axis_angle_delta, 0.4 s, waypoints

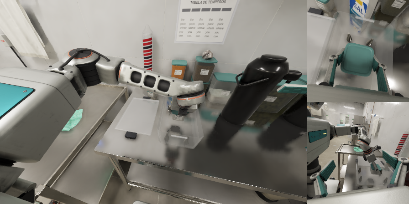R 385 -272 316, 7 100 -7, 94 -4 34, 144. L 588 -39 95, 57 0 -82, 0 -100 0, 80. Camera 150 17 486, 77 16 -62, 20 -98 0

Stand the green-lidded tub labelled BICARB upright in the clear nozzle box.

right position: 0.0 0.0 0.0; gripper: 14.4
left position: 0.0 0.0 -4.7; rotation: -0.74 0.31 -0.59 0.2; gripper: 7.1
